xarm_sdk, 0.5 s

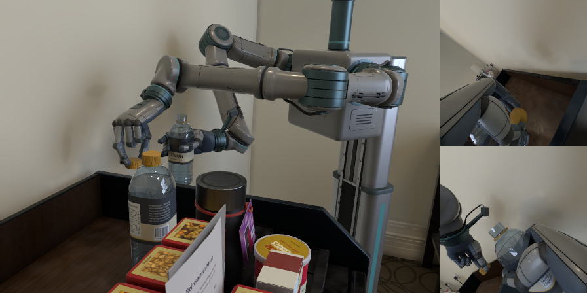R 575 32 172, 74 67 -5, 67 -74 10, 35, tips 14 19 121, 20 79 124, 3 59 123, -12 70 119, -28 90 104. L 705 134 181, 11 20 -97, -90 -40 -18, 25, tips 15 -19 122, 23 -58 122, 5 -60 124, -8 -29 64, -17 -31 56. Camera 859 939 447, -40 -87 -28, -91 41 2
right.set_servo_cartesian([575.0, 31.8, 172.0, 118.4, -83.8, 103.7])
right.set_gripper_position(318)
right.move_thumb(13.7, 19.3, 120.9)
right.move_index(20.0, 78.8, 123.6)
right.move_middle(2.8, 59.4, 122.7)
right.move_ring(-11.9, 70.0, 119.3)
right.move_little(-28.1, 89.7, 104.1)
left.set_servo_cartesian([704.8, 133.5, 181.5, -169.4, 8.0, -64.6])
left.set_gripper_position(231)
left.move_thumb(14.6, -18.6, 121.8)
left.move_index(23.4, -57.8, 121.9)
left.move_middle(5.2, -60.0, 123.6)
left.move_ring(-8.2, -28.6, 64.5)
left.move_little(-17.1, -30.7, 56.4)

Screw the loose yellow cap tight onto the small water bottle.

right.set_servo_cartesian([574.3, 31.8, 172.5, 121.2, -83.7, 100.9])
right.set_gripper_position(185)
right.move_thumb(14.3, 39.7, 117.4)
right.move_index(20.6, 76.5, 124.3)
right.move_middle(5.3, 39.3, 111.7)
right.move_ring(-11.7, 70.0, 119.3)
right.move_little(-28.1, 87.3, 105.2)
left.set_servo_cartesian([617.4, 63.5, 270.0, -172.5, 5.9, -64.6])
left.set_gripper_position(95)
left.move_thumb(15.5, -43.1, 115.0)
left.move_index(22.1, -51.3, 120.0)
left.move_middle(5.1, -46.1, 116.8)
left.move_ring(-8.5, -28.7, 63.1)
left.move_little(-16.6, -30.7, 57.3)
